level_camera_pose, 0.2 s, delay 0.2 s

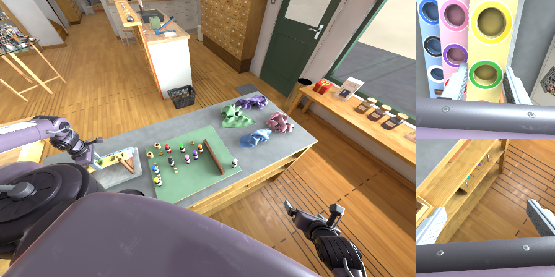R 370 599 106, 27 77 59, 91 0 -41, 110. L -556 640 331, 1 100 1, 43 0 -90, 46. Base. Camera 792, 0 79 61, 100 0 0
R592650277527577559591500459110 L361660333501600501543500410046 B500500500

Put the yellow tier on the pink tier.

R593650277 L361662333501600501543500410036
